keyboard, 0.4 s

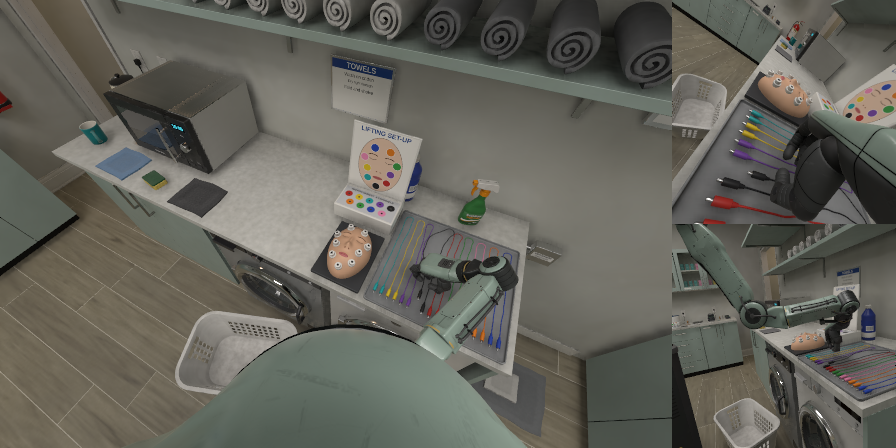R 294 842 395, -1 100 5, -74 -4 67, 7, tips 22 38 129, 24 75 131, 8 52 89, -13 48 80. Base. Camera 909, 0 80 61, 100 0 0

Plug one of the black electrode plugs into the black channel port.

> d2 f9 w6 q12
